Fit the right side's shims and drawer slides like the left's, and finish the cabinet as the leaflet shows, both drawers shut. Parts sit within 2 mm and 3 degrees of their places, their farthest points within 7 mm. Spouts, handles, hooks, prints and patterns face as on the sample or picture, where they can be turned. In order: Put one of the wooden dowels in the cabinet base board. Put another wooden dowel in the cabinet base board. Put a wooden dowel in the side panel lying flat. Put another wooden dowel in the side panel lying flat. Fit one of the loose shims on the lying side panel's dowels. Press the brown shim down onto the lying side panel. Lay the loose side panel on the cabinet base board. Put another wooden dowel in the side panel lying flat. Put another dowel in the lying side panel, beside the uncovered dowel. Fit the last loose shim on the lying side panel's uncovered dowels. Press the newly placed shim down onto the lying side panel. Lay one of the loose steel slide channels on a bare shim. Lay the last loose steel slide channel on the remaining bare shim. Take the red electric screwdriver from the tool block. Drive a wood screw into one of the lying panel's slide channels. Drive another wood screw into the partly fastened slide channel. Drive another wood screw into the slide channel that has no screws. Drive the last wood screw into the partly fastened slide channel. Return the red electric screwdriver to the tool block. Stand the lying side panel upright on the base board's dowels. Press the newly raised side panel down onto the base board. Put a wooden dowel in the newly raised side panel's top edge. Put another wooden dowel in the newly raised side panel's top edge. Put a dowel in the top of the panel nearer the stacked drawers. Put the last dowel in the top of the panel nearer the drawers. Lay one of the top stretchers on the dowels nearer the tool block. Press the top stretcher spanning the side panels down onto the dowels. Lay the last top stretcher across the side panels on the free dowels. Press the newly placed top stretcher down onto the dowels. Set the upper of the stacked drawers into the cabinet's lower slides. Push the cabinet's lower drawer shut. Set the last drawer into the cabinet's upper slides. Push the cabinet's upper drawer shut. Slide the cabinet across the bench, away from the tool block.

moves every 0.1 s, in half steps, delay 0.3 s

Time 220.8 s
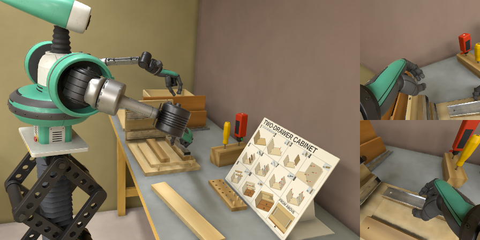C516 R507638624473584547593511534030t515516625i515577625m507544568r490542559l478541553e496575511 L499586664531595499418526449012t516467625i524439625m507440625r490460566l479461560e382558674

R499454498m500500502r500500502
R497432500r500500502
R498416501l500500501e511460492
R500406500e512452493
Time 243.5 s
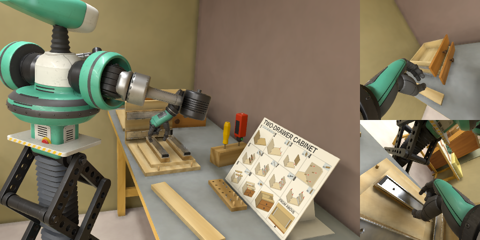C516 R482631617495598519406502466030t515515625i515578625m506543574r490540566l479539560e515569540 L429586704528595514455526414012t516467625i524439625m507440625r490460566l479461560e322558654

Rt500480500i504518501m498525542r498509538l501500525
Rt500477498i505521498m498548543r497540553l497524545
Rt500483497i502514497m499556526r496565539l492558538
Ri502507498m500533508r499549516l492561515
Rm500519500r501524500l496537498
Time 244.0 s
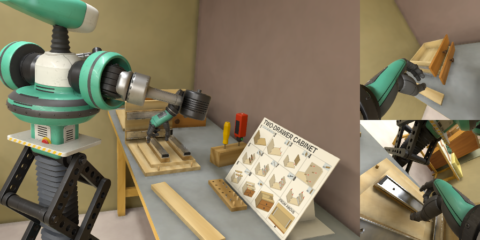C516 R482631617495598519406502466082t515492624i520601626m504578623r487563617l477550599e515569540 L429586704528595514455526414012t516467625i524439625m507440625r490460566l479461560e322558654

Rr501511498l500513495
Rl501505497
Rm500501500
R500498500t500507502i500498501m500498500r500500499l500497501
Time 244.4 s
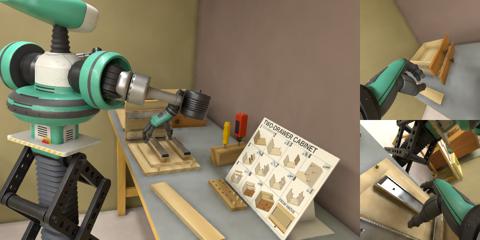C516 R482631617495598519406502466096t515488623i521606624m504605625r488602623l472600605e515569540 L429586704528595514455526414012t516467625i524439625m507440625r490460566l479461560e322558654

R500476500501508502500t500513502i500493501m500492500r500493500l500492504
R500446500503516500500t500516501i500489501m500488500r500488500l500489504
R499416498503526500500t500512500i500487500m500488500r500488500l499495502e509466466
R500398497504532502500t500508500i500489500m500488500r500489500l500496501e509460458
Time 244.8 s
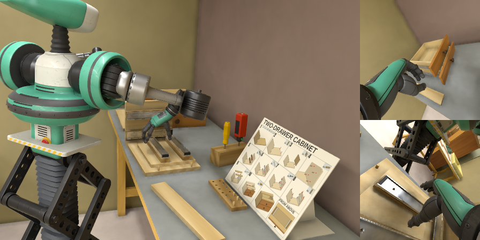C516 R482627617495598520405501470088t515497625i521600626m504601625r488602622l473593608e515568539 L429586704528595514455526414012t516467625i524439625m507440625r490460566l479461560e322558654

R507392500507536502500i500496500m500495500r500495500e507460455
R517400500506536501500i500496500m500495500r500495500l500499500e505462456
R533416500506536501500t500503500i500499500m501500500r500496500
R550434503506536501500t500499500m500499500r500499500
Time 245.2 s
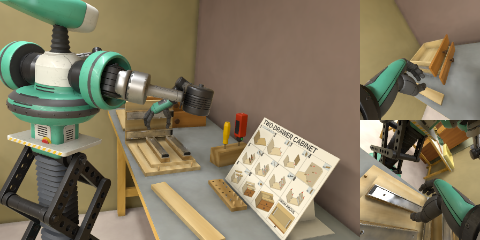C516 R482610617499597523401502489066t515507625i521588625m504589625r488590622l473588609e517561531 L429585704528595514455526415012t516467625i524439625m507440625r490460566l479461560e322558653

R572456506506536501500t500501500i500499500m500499500r500499500
R590474507506536501500t500508500i500495500m500497500r500499500
R603488508504536499500t500499500i501500500m499500500
R606496508504536499500t500498500i501500500m500499500
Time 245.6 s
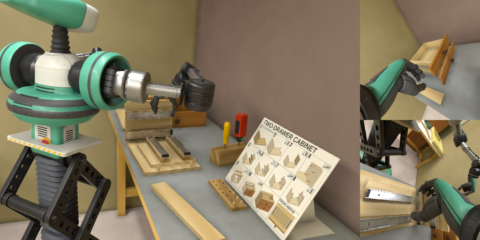C516 R492595618505596527401501515064t515508625i521587625m504588625r488587622l472588609e517556523 L429586704528595514455526414012t516467625i524439625m507440625r490460566l479461560e322558654

R609500509506536498500i500501500
R612500509505536496500
R612500509505536496500
R609500509505534496500
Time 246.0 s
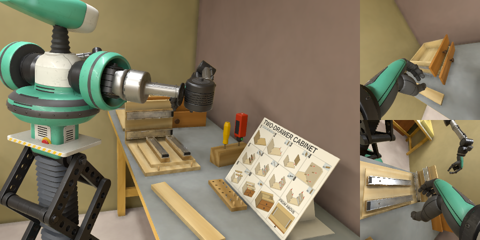C516 R514594619512595528408500540062t515509625i521586625m504586625r488586622l472588609e516555519 L429586704528595514455526414012t516467625i524439625m507440625r490460566l479461560e322558654

R609500509505534496500
R610500510505534494500
R610500510505536494500e504498522
R610500510504536495500e503496528
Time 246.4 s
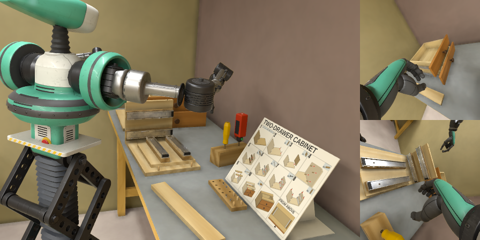C516 R537594621521594527421500562062t515509625i521585625m504586625r488586622l472588609e517555520 L429586704528595514455526414012t516467625i524439625m507440625r490460566l479461560e322558654

R608500512504536495500
R606502511504534495500
R584508509504528495500
R558514507502520496500
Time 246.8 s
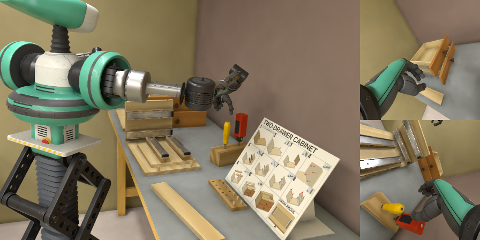C516 R561594622530593523439499580062t515509625i521585625m504586625r488586622l472588609e517555526 L429585704528595514455526415012t516467625i524439625m507440625r490460566l479461560e322558654

R531514504
hold
hold
hold
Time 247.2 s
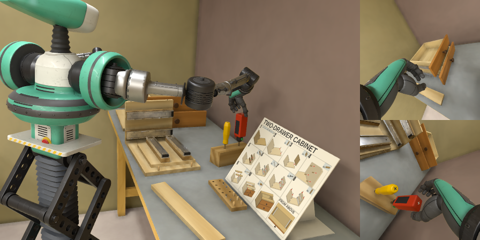C516 R574596624534592520452499588062t515509625i521585625m504586625r488586622l472588609e518557533 L429586704528595514455526414012t516467625i524439625m507440625r490460566l479461560e322558654

hold
hold
R498518501
R496536501
R496544501
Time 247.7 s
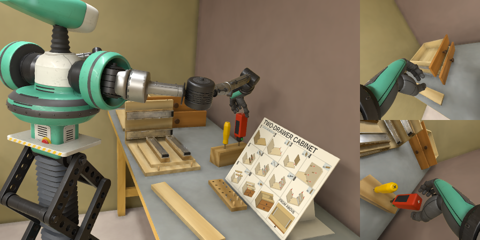C516 R574596624535592520452500588062t515509625i521585625m504586625r488586622l472588609e518557533 L429586704528595514455526414012t516467625i524439625m507440625r490460566l479461560e322558654

R497544500502502499500
R499544498
R499542498
R500538500
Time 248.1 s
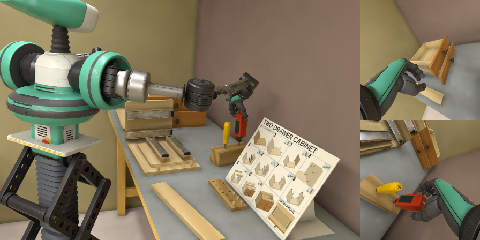C516 R574603624535591520452500588062t515509625i521585625m504586625r488586622l472588609e517559532 L429586704528595514455526414012t516467625i524439625m507440625r490460566l479461560e322558654

R500534500
R500526500
R499518498
R499510498
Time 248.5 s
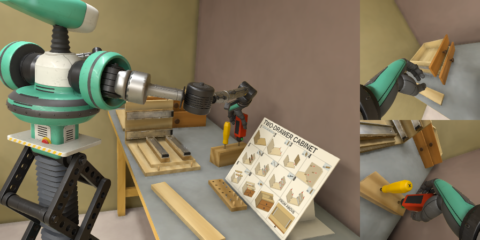C516 R574611624536591520453499588062t515509625i521585625m504586625r488586622l472588609e517562532 L429586704528595514455526414012t516467625i524439625m507440625r490460566l479461560e322558654

hold
hold
hold
Rt500503500i500495500m500495500r500495500l500495500
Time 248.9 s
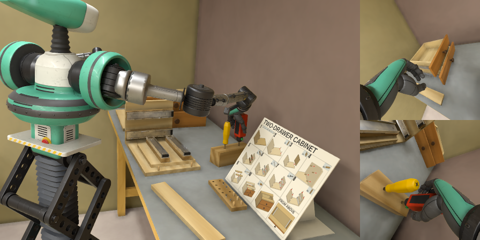C516 R574615624536591520453499588062t515509625i521585625m504586625r488586622l472588609e517563532 L429586704528595514455526414012t516467625i524439625m507440625r490460566l479461560e322558654

hold
R500498500i500495500m500495500r500495500l500495500
Rt500503500i500495500m500495500r500495500l500495500
Ri500495500m500495500r500495500l500495500
Rt500504500i500495500m500495500r500495500l500495500
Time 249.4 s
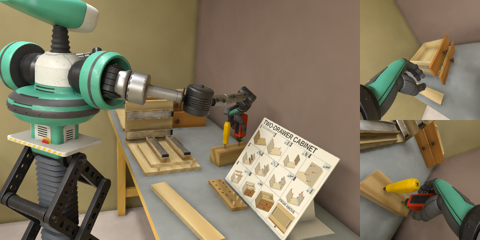C516 R574615624536591520453499588054t515511625i521580625m504580625r488580622l472582609e517563532 L429586704528595514455526414012t516467625i524439625m507440625r490460566l479461560e322558654

Rt500504500i500495500m500495500r500495500l500495500
Rt500504500i500495500m500495500r500495500l500495500
Rt500505500i500495500m500495500r500495500l500495500
Rt500505500i500494500m500495500r500495500l500495500
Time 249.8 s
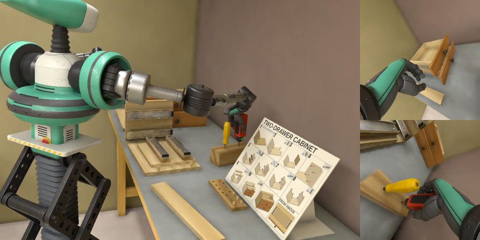C516 R574615624536591520453499588043t515516625i521573626m504574625r488574622l472575609e517563532 L429586704528595514455526414012t516467625i524439625m507440625r490460566l479461560e322558654

Rt500504499i500498499m500499499r500494500l500495500
Rt500511498i500496499m500498499r500498499
Rt501518496i500493498m500497499r500498499
Rt501519496i500491498m500496499r500497499
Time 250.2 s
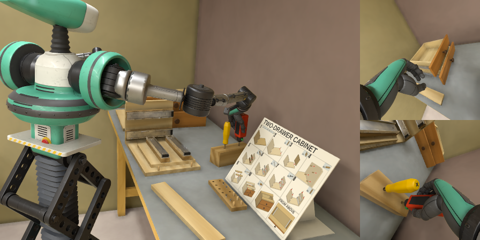C516 R574615624536591520452499588039t515516625i521570626m504571626r488570622l472569609e517563532 L429586704528595514455526414012t516467625i524439625m507440625r490460566l479461560e322558654

Rt500519496i500490498m500494499r500498499l500499500
hold
hold
Rt501529492i499484496m500491497r501497499
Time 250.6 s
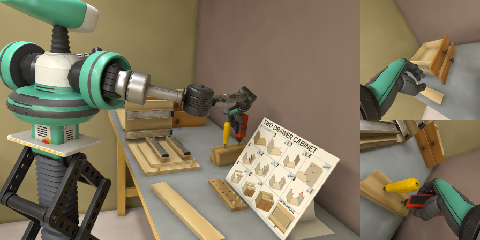C516 R574615624536591520453499588037t516519624i521571625m504571626r487571621l472567609e517563532 L429586704528595514455526414012t516467625i524439625m507440625r490460566l479461560e322558654

Rt503543483i499476492m500487495r501495499
Rt503544483i499475492
Rt503544482i499474491m501486495l500498500
Rr500494499
hold
R500494500
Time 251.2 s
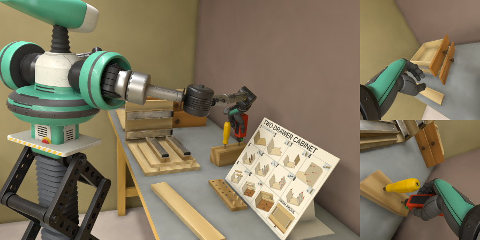C516 R574615624536591520453499588036t516520624i521571625m504571625r488571621l472567609e517563532 L429586704528595514455526414012t516467625i524439625m507440625r490460566l479461560e322558654

R500472500l501498500
R500444503e502474493
R498412501e505470496
R493398500500498500500t502544482r501494498l501500500e502472496
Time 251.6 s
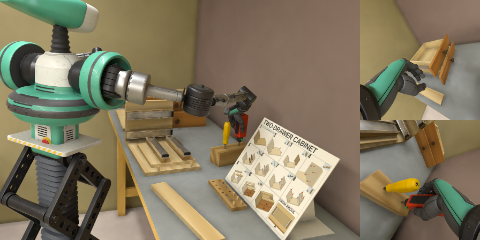C516 R574614624536591519453500588035t516520624i520571625m504570625r487570622l472566609e517562532 L429586704528595514455526414012t516467625i524439625m507440625r490460566l479461560e322558654

R464418499500488500500e501476482
R431454501502478499500
R404486502500470500500
R392498503500466500500t501544482r500495499l500499499
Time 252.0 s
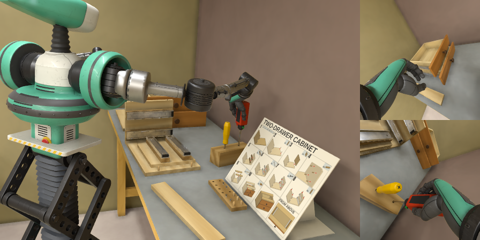C516 R569596624535591521448500585035t517520624i520571625m504570625r488570621l473566610e518556531 L429586704528595514455526414012t516467625i524439625m507440625r490460566l479461560e322558653

R384506502501464502500
R383510500501462502500
R384508502500462500500
R387508502500464500500
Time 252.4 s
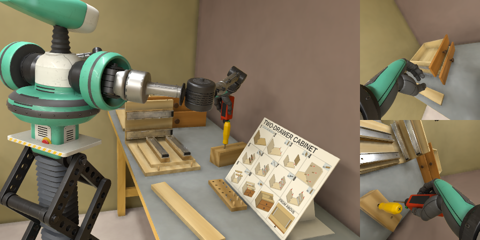C516 R550596625530591528432500573035t516520624i520571625m504570625r487570621l472565609e517556523 L429586704528595514455526414012t516467625i524439625m507440625r490460566l479461560e322558654

R400506503500468503500
R420504503500474503500
R453502500500484500500
R482500499500494500500t500544482r501494499
